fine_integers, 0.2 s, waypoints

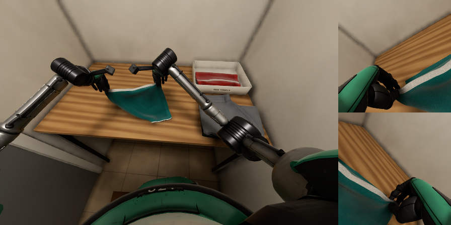R 564 -27 157, 10 1 -99, 99 11 11, 0, tips 18 43 122, 24 59 126, 3 57 125, -12 52 122, -27 54 109. L 551 225 157, 12 2 -99, -98 -13 -12, 0, tips 15 -46 122, 21 -58 126, 5 -55 125, -13 -50 121, -28 -52 109. Base. Head -7 49. Camera 101 -31 529, 59 -7 -80, -12 -99 -1
56396,-2716,15742,20459,22872,1211,36,1840,4303,12203,2448,5934,12564,325,5744,12483,-1236,5223,12178,-2714,5380,10919,55103,22459,15715,-22936,20082,-1124,0,1511,-4574,12183,2122,-5847,12618,451,-5535,12521,-1278,-5028,12137,-2796,-5220,10922,0,0,0,-1194,8515

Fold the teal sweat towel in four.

58095,-3382,17757,20151,22810,1697,0,2047,7552,10296,1932,3536,11562,460,4593,11960,-1237,5216,12180,-2706,5423,10920,56067,21779,18031,-22803,19743,-1499,12,2044,-7734,10220,1957,-3350,11425,511,-4412,11971,-1278,-5024,12138,-2791,-5217,10923,13,3,0,-1186,8517
